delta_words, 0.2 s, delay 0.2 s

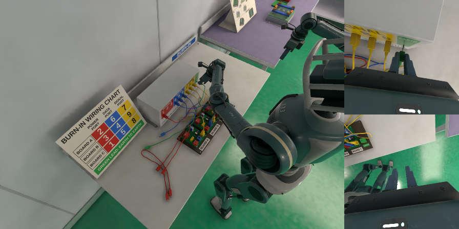R 625 715 893, -7 100 6, 63 -1 78, 22. L 196 949 915, -35 90 26, 60 1 80, 13. Base. Camera 1055, 1 82 57, 100 -1 0

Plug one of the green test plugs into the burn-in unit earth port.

R left 1 down 1 away 1 tipaway 0 L left 15 away 10 tipaway 1 tipleft 2 close 13
